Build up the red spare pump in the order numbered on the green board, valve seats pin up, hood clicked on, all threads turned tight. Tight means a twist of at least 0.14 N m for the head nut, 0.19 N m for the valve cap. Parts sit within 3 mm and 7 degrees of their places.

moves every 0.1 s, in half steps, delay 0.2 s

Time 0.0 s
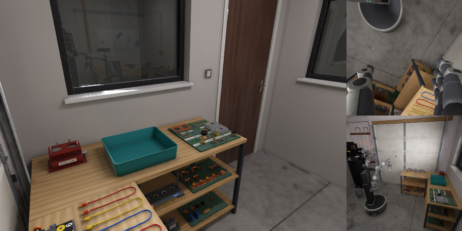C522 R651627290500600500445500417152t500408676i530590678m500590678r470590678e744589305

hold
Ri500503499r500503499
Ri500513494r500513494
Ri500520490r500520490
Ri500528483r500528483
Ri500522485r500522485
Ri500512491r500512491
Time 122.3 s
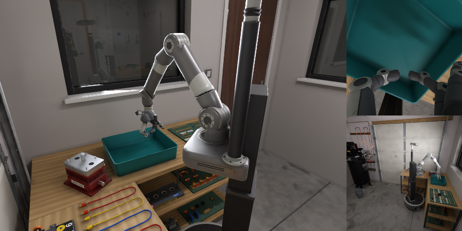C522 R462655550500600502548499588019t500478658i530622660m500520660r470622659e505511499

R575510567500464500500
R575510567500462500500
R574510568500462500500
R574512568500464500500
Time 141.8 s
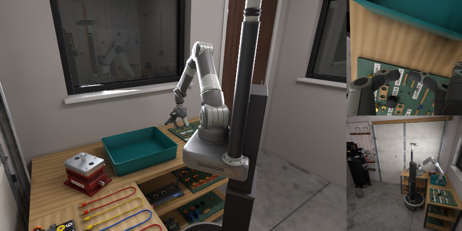C522 R515664593500600499431501573017t500478658i530623658m500519660r470624657e541521531

R560534565501514499500
R550530557503512500500e529544533
R540524545503510500500e525536526
R529518530501506501500e515526516
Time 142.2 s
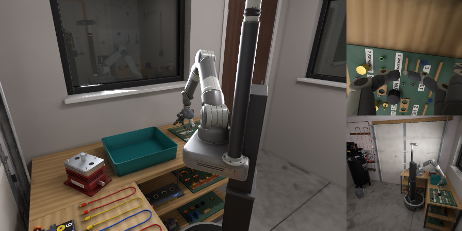C522 R529672608501600500440501580017t500478658i530623658m500519660r470624657e546532540

R515508516e504512507
R504500504501502499500e501502501
Re499498499
R499500499
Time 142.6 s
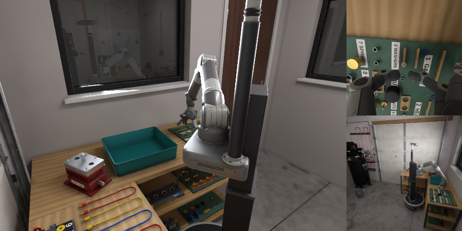C522 R534676614500600500444500583017t500478658i530623658m500519660r470624657e550538544

R497504500m500501500
R500526500
R500548500
R500552500
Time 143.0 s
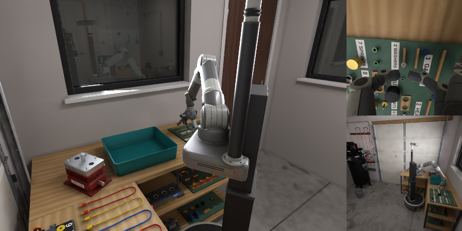C522 R534677614500600500444500583017t500478658i530623658m500519660r470624657e550538544

R500542500
R500530497
R500520497
R500510500
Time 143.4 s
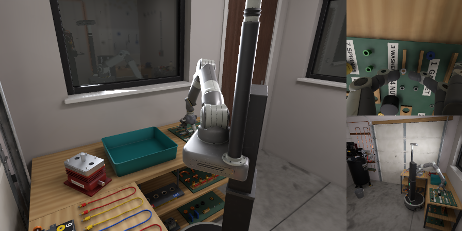C522 R534687614501600500444500583018t500478658i530623658m500520660r470624657e549545548

hold
hold
Rt500505500m500495500
Ri500501499
Rt500505500m500495500
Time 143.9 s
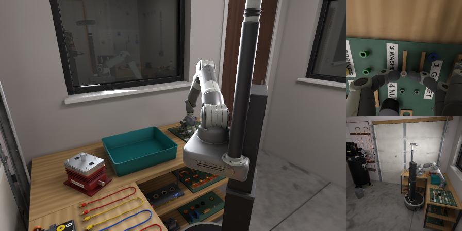C522 R534689614500600500444500583018t500478658i530623658m500520660r470624657e549547549

Rt500504500m500494500
Rt500503500m500495500
R500500500t500499499m500498498
Rt500501498i500499501m500496497r500496504
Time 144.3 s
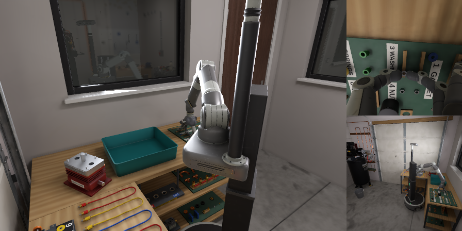C522 R534689614500600500444500583008t500483658i530623659m500515661r470624657e549547549

Rt500500499i500495504m500498498r500493506
Rt500502499i500493506m500496499r500492506
Ri500493506m500497499r500492506
Rt500503499i500493506m500497499r500492506
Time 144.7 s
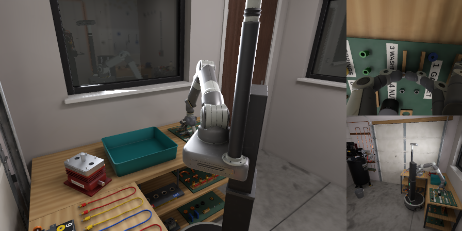C522 R534689614500600500444500583004t500484657i530622660m500511659r470622660e549547549

Ri500493505m500497499r500492506
Ri500494505r500492505
Rt500502499i500496503m500497499r500492505
R500496500t500502499r500492505
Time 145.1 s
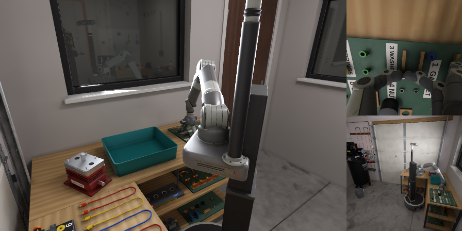C522 R534689614500600502444499583001t500485657i530615665m500509659r470615665e549546549

R500490500t500502500
R500484500t500502500m500498500r500492505
R499484501r500494504
Rm500497499
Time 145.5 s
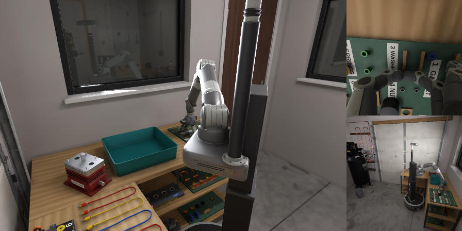C522 R534688614500600501444499583000t500487657i530611668m500508658r470606670e549546548

R500498500t500502500
hold
R503490500500508500500t500501500m500499500r500501499
R507476499500518500500i500502498r500504497
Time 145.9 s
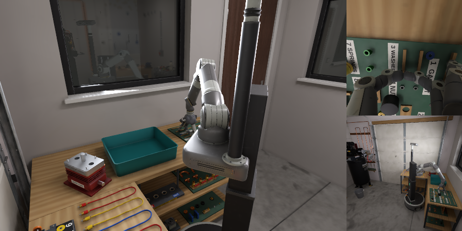C522 R534686614500600500444500583000t500487657i530611668m500507659r470601674e549545548

R511474501500530500500t500500499i500504497m500501500r500507496
R515478502500540500500t500495500i500508493m500506500r500514491
R517486501499544501500t500492501i500511491m500511501r500518488
R518488500499544501500t500491501i500510492m500511501r500515488
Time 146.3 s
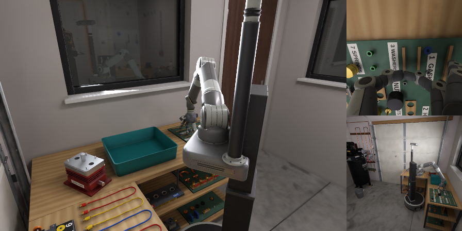C522 R536682614501600501456500590000t500487657i530613667m500508659r470604672e549542546

R520488501500544500500r500510491
R517488501500544500500t500497500
R511492501500530500500r500505496
R506498500500512500500
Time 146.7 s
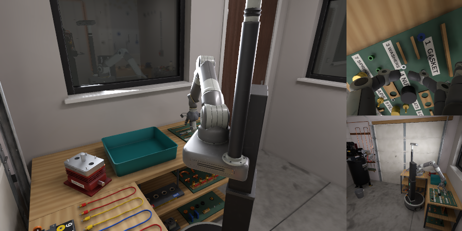C522 R540679614500600500489500599016t500479658i530624657m500519660r470620661e548540545

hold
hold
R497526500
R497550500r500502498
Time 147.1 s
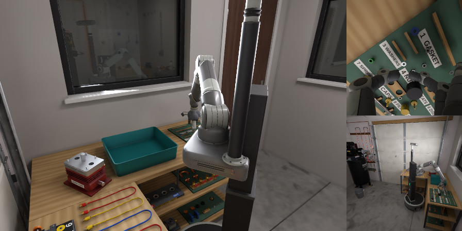C522 R541678615500600500504500600019t500478658i530625657m500520660r470623659e547539545

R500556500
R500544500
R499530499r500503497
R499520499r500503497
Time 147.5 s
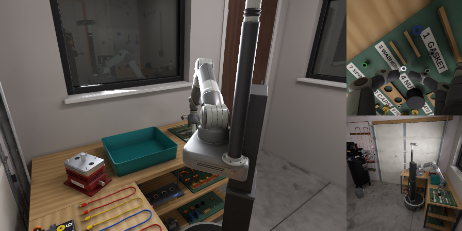C522 R541687615500600499503501600019t500478658i530625657m500520660r470623659e547545548

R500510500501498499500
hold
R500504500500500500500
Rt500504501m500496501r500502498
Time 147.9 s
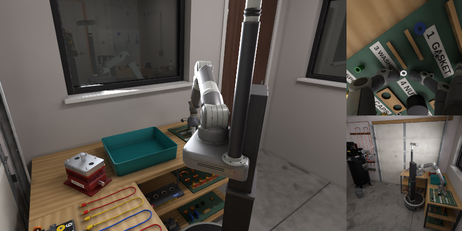C522 R541691615500600500503500600018t500478657i530625657m500520660r470622659e546548549

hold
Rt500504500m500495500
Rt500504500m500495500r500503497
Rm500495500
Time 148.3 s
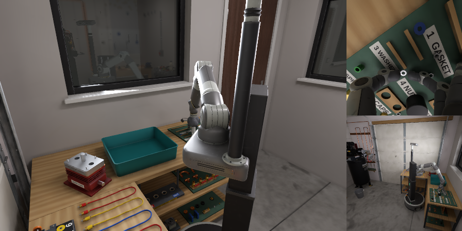C522 R541691615500600500503500600014t500480658i530625657m500517660r470622660e546548549

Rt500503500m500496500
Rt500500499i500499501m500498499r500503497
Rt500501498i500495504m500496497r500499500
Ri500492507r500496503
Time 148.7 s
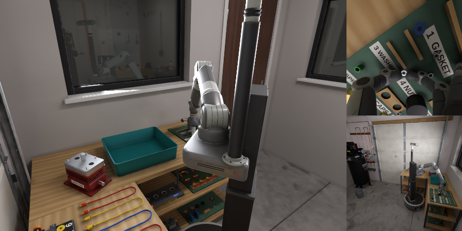C522 R541691615500600500503500600008t500482658i530625657m500514660r470621660e546548549

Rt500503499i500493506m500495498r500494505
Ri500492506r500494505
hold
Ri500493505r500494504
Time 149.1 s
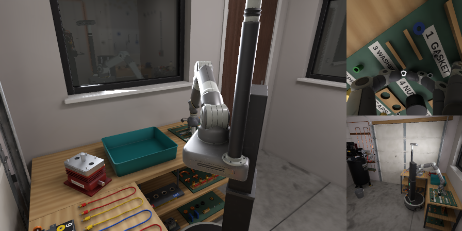C522 R541691615500600501503499600008t500482657i530619662m500513659r470618663e546548549

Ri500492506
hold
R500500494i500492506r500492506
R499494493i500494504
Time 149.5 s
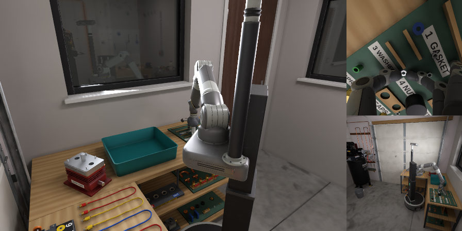C522 R541691615500600502503498600008t500482658i530616665m500513660r470616665e546547549

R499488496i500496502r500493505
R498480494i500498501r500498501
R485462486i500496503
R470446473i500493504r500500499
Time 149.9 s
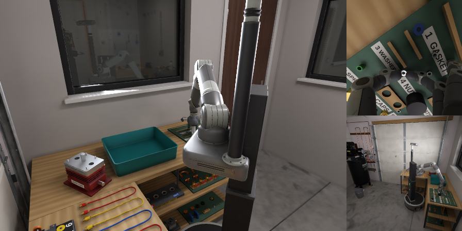C522 R541688615500600501503499600008t500482658i530610669m500513660r470609670e546546548

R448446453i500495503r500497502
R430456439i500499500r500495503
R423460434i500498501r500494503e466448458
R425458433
